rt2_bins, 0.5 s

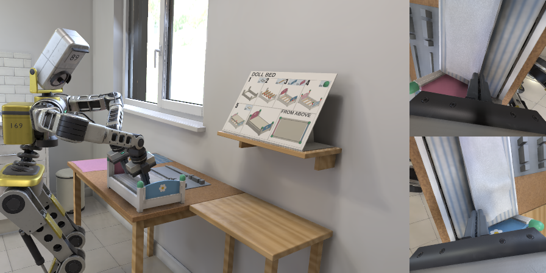R 438 -270 94, 30 28 -91, 89 27 37, 2. L 381 -83 95, 33 19 -92, -88 -28 -38, 2. Base. Camera 199 -1616 547, 34 93 -18, 94 -33 6

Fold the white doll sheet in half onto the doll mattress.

0 127 127 128 128 128 128 255 127 128 128 128 128 128 255 128 128 128
